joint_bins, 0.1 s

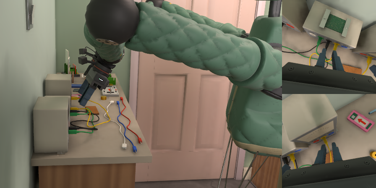R joints 111 35 -114 118 -112 67 -92, 754 -56 79, 50 3 -86, 4 -100 -2, 19. L joints 111 35 -113 123 -110 83 -65, 706 100 79, 45 21 -87, 43 -90 1, 19. Torso joints 468. Camera 356 1297 448, 11 -96 -26, -99 -13 5

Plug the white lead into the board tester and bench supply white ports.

129 127 128 130 130 138 149 45 128 130 128 132 133 136 144 45 128
